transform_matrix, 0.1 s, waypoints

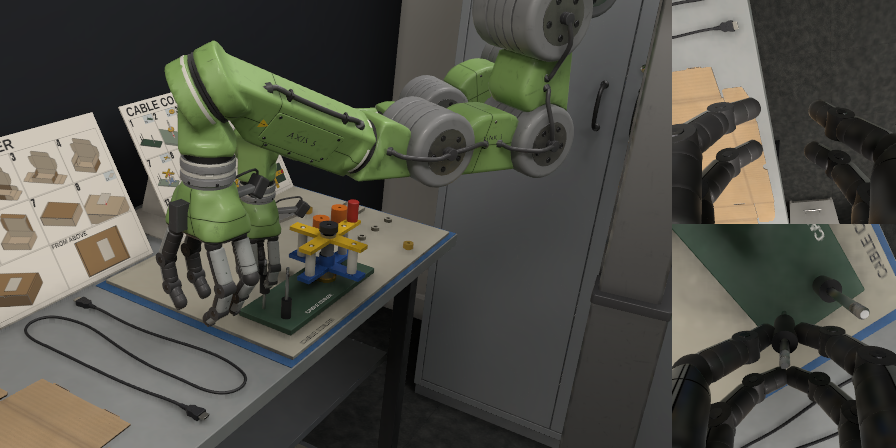R 475 189 84, 0 0 -100, -72 69 0, 11, tips 18 -13 146, 18 15 146, -18 7 144, -18 -4 143. L 336 565 268, 1 0 -100, -96 28 -1, 35, tips 18 25 147, 18 -25 147, -18 -25 147, -18 25 147. Base. Camera -95 1259 737, 34 -85 -41, -91 -40 7
right matrix: -0.692 -0.721 -0.005 0.475 -0.721 0.692 -0.005 0.189 0.007 0.000 -1.000 0.084; gripper: 0.011; thumb: 0.018 -0.013 0.146; index: 0.018 0.015 0.146; middle: -0.018 0.007 0.144; ring: -0.018 -0.004 0.143
left matrix: -0.285 -0.959 0.007 0.336 -0.959 0.285 0.000 0.565 -0.002 -0.007 -1.000 0.268; gripper: 0.035; thumb: 0.018 0.025 0.147; index: 0.018 -0.025 0.147; middle: -0.018 -0.025 0.147; ring: -0.018 0.025 0.147
base: 0.000 0.000 0.000

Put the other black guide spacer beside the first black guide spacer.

right matrix: -0.692 -0.722 0.000 0.475 -0.722 0.692 0.001 0.189 0.000 0.001 -1.000 0.052; gripper: 0.000; thumb: 0.018 0.001 0.141; index: 0.018 -0.006 0.138; middle: -0.018 -0.005 0.138; ring: -0.018 0.007 0.138
left matrix: -0.287 -0.958 0.006 0.336 -0.958 0.287 0.003 0.565 -0.005 -0.005 -1.000 0.268; gripper: 0.036; middle: -0.018 -0.024 0.147; ring: -0.018 0.024 0.147
